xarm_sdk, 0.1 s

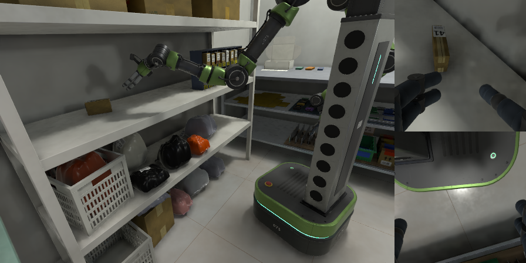R 32 -218 525, 0 0 -100, 100 0 0, 126, tips 0 -75 146, 12 74 147, -12 74 147. L 580 764 942, 45 66 -60, 87 -47 13, 45, tips 0 32 145, 12 -31 147, -12 -31 147. Base. Camera -426 1061 1114, 75 -52 -41, -59 -81 -6
right.set_servo_cartesian([31.6, -218.3, 525.0, -180.0, 0.0, 89.9])
right.set_gripper_position(850)
right.move_thumb(0.0, -74.9, 145.6)
right.move_index(11.5, 73.6, 146.7)
right.move_middle(-11.5, 73.6, 146.7)
left.set_servo_cartesian([579.5, 763.6, 941.8, 167.3, -52.3, 71.6])
left.set_gripper_position(305)
left.move_thumb(0.0, 31.8, 145.4)
left.move_index(11.5, -30.5, 146.7)
left.move_middle(-11.5, -30.5, 146.5)
base.move(0.0, 0.0, 0.0)

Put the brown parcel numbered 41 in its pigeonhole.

right.set_servo_cartesian([31.7, -218.2, 525.1, -180.0, 0.0, 89.9])
left.set_servo_cartesian([589.7, 830.3, 927.9, 166.1, -50.9, 75.0])
left.set_gripper_position(306)
left.move_thumb(0.0, 32.0, 145.4)
left.move_index(11.5, -31.0, 147.1)
left.move_middle(-11.5, -31.0, 147.0)
base.move(-0.1, -0.3, 0.0)
